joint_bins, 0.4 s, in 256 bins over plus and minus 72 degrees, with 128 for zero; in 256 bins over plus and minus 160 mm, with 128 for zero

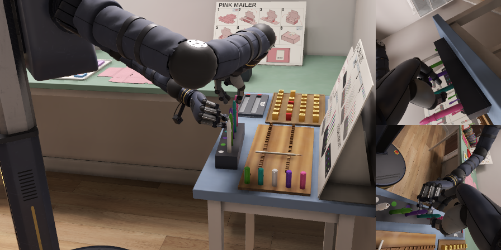R joints 55 67 -62 104 114 -72 -99, 449 -254 158, 26 15 -95, -50 86 0, 20, tips 14 29 124, 24 64 125, 6 64 125, -10 40 66, -21 39 60. L joints 48 12 -91 83 -20 5 -13, 458 -214 71, 70 -66 -26, 68 73 0, 9, tips 15 -30 124, 15 -64 125, 6 -43 72, -10 -41 62, -22 -39 58. Torso joints 740. Base. Camera -205 -1308 615, 40 83 -39, 89 -45 -5

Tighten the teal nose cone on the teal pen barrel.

148 96 115 100 122 76 87 52 128 128 128 128 128 128 128 128 128 128 128 128 128 128 128 128 128 128 128 128 129 128 24 128 128 128 128 128 128 128 128 128 128 128 130 129 128 129 128 128 128 128
